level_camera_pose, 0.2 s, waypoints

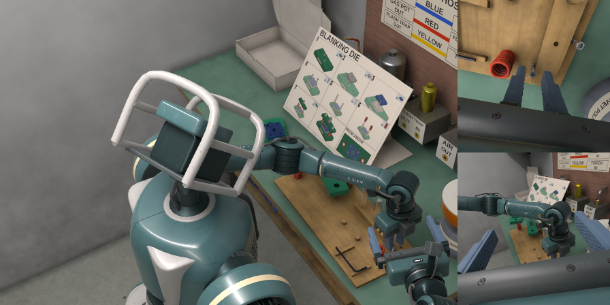R 267 940 764, -8 7 99, 99 -10 8, 110. L 319 1218 944, 0 100 0, 90 0 44, 24. Base. Camera 1275, -6 67 74, 100 9 0
R567735441492507599599490508110 L580804486500600500590500544024 B500500500

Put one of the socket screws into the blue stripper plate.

L580806486500600500590500544024
